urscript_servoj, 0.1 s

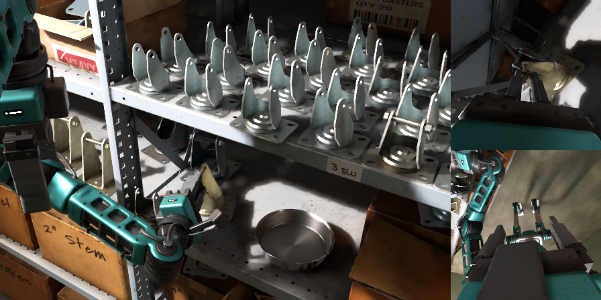R joints 120 22 -85 102 -59 99 -96, 345 -33 347, 0 0 -100, 0 -100 0, 94. L joints 47 9 -69 59 -38 -111 -151, 574 249 81, 42 91 1, 26 -11 -96, 20. Torso joints 135. Camera 450 -533 684, 19 82 -55, 97 -23 1
servoj([2.0956, 0.3783, -1.4837, 1.7851, -1.0283, 1.7256, -1.6701]) # right
rq_move(0) # right
servoj([0.8256, 0.1600, -1.1982, 1.0277, -0.6669, -1.9295, -2.6407]) # left
rq_move(202) # left
set_torso([0.135])

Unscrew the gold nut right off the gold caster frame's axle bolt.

servoj([2.0949, 0.3770, -1.4842, 1.7825, -1.0287, 1.7261, -1.6713]) # right
servoj([0.8291, 0.1617, -1.2041, 1.0278, -0.6569, -1.9301, -2.6907]) # left
rq_move(234) # left
